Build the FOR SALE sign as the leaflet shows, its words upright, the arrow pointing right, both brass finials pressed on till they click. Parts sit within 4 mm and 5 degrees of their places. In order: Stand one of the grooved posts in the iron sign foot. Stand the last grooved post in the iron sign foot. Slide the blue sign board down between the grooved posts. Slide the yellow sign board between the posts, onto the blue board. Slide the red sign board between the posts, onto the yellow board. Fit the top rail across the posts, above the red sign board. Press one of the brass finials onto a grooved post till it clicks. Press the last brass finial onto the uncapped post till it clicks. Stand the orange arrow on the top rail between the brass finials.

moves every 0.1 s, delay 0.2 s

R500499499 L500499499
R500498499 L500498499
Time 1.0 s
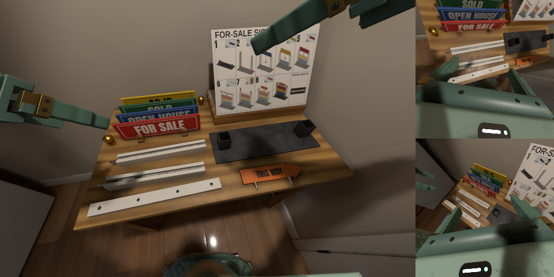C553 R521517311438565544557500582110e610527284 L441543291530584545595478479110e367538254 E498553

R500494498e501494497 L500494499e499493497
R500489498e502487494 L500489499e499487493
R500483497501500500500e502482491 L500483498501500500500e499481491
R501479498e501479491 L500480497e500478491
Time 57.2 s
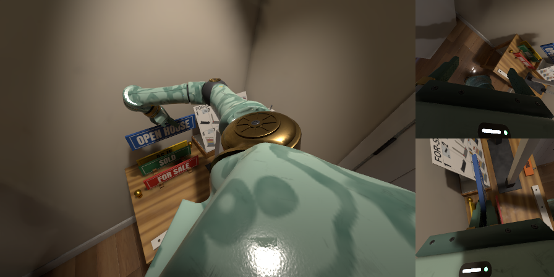C543 R461602382553578533553500415008e502551360 L392548207470584544555477580110e417539120 E430543

B466473431
B464472427
B464472429
B467474433
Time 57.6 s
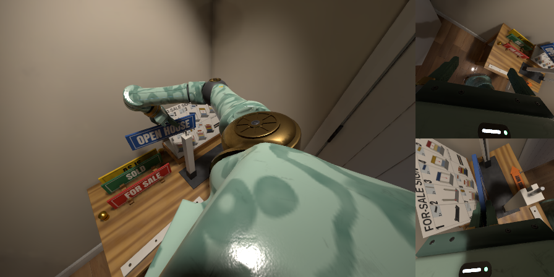C543 R461602382553578533553500415008e498550359 L392548207470584544555478580110e417539118 E430543

B471477441
B477481452
B484486467
B492493483
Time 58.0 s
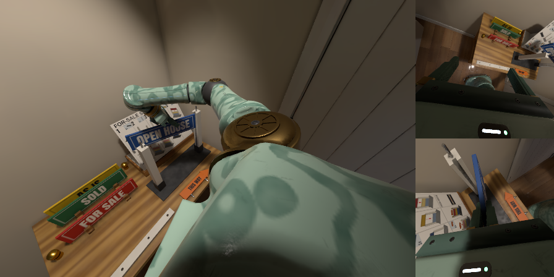C543 R461602381552579533553500415008e499551359 L392548207469584544555478580110e416539118 E430543

hold
hold
hold
hold
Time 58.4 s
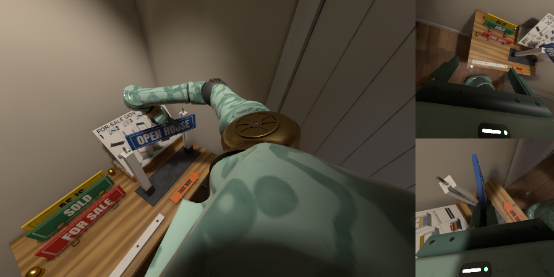C543 R461602381552579533553500415008e503551360 L392548207469584544555478580110e415539121 E430543

hold
hold
hold
hold
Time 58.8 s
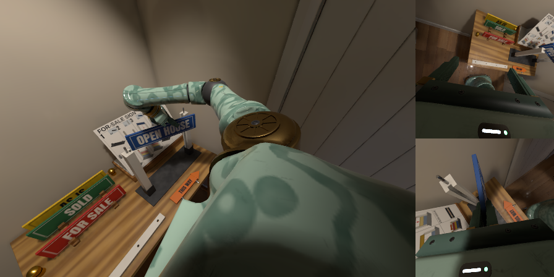C543 R461602381552578533553500415008e503550360 L392548207469584544555478580110e416539121 E430543

hold
R498488501500497500500
R494475502500494500500
R490461503500491501500
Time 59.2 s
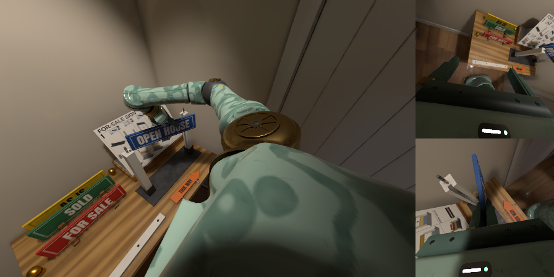C543 R461602382553578533553500415008e504550360 L392548207469584544555478580110e416539121 E430543

R487452504500488501500
R486446505499486501500
R485448505499485500500
R486463505500483500500e499477499
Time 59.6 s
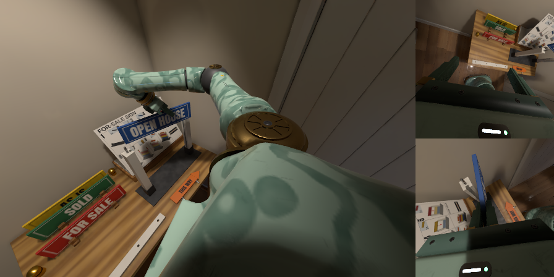C543 R456585383546579540565500424008e503541361 L392548207469584544555478580110e416539121 E430543

R487482505501483500500e501493499
R492502504501486500500e503505501
R497514502500492500500e503510501
R500513501500496500500e502507501
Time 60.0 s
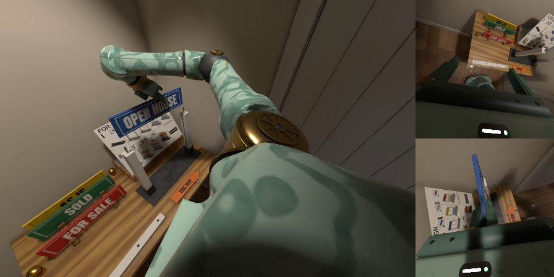C543 R450572385536579550581500442008e503531361 L392548207469584544555478580110e416539121 E430543

hold
hold
hold
R502507499
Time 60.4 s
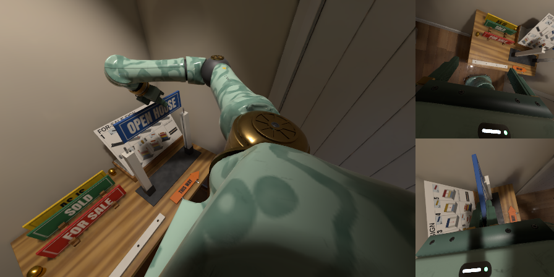C543 R450577386533579552584500446008e504534361 L392548207469584544555478580110e416540121 E430543

R503514499e503504501
R503519499e503505501
R502518500499500500500e500504500
R501515500e500504500
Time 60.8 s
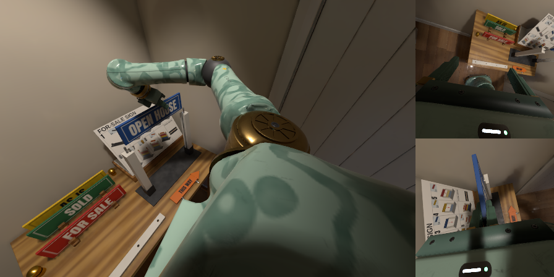C543 R450580386533579552584500446008e504535361 L392548207469584544555478580110e416539121 E430543

R502511499e499504500
R502511499
R500508500
R500508500
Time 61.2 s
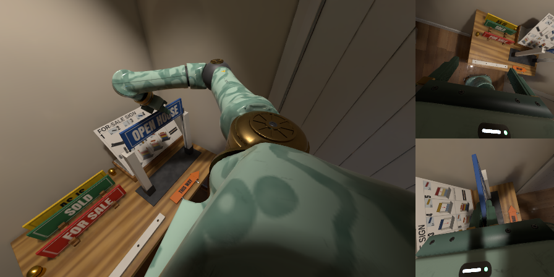C543 R451587386534579551584499446008e504537361 L392548207469584544555478580110e416540121 E430543

R500507499
hold
hold
hold
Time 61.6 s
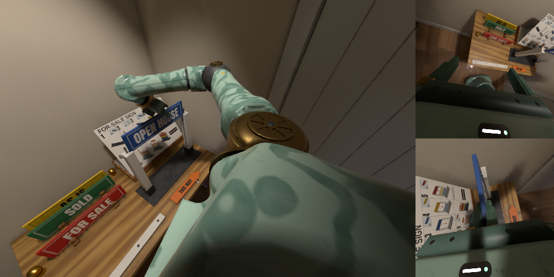C543 R451590386534579551584499446008e504539361 L392548207469584544555478580110e416539121 E430543

R501499500
R501500500
R501508500
R500520499
R500533499
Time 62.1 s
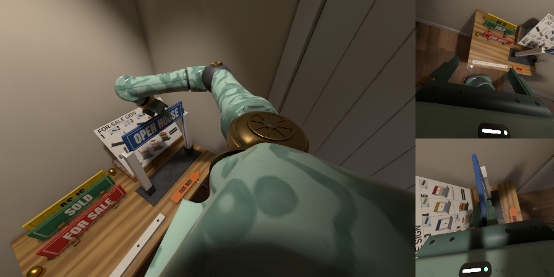C543 R451591386534579551584499446008e504539361 L392548207469584544555478580110e416539121 E430543

R500543500
R501547500
R500548500
R500549499
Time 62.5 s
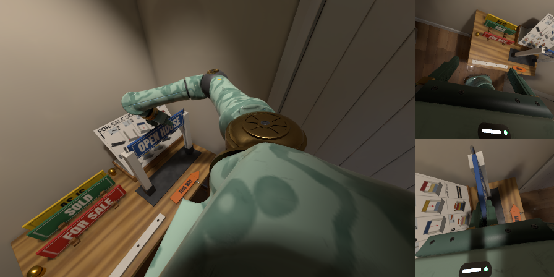C543 R451603386534579551584499446008e503544361 L392548207469584544555478580110e416539121 E430543

R500549499
R501549499
R500549499
R500547499
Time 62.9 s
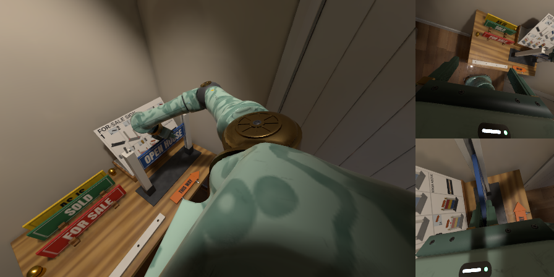C543 R452626386534579551584499446008e499552359 L392548207469584544555478580110e416539121 E430543

R500544500
R501535500
R501526499
R500517499
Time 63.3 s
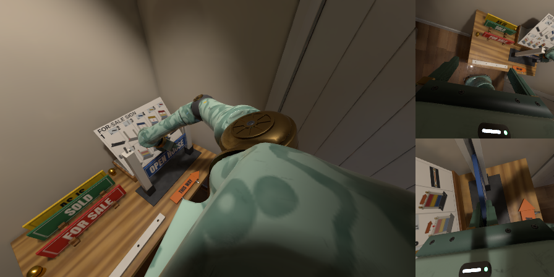C543 R452646386534579551584499446008e494562355 L392548207469584544555478580110e416539121 E430543

R500513499
R500507499
R500503500
hold
